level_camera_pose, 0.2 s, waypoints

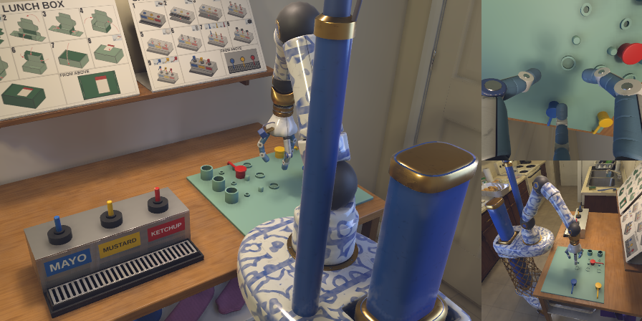R 128 676 1267, -1 100 -1, -30 0 95, 62, tips 0 -39 147, 33 19 147, -33 20 147. Base. Camera 790, 1 47 88, 100 -2 0
R532669567499600499470500595062t500500500i500500500m500500500 B500500500

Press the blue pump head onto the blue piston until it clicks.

R543671576499600500440499580062t500499500
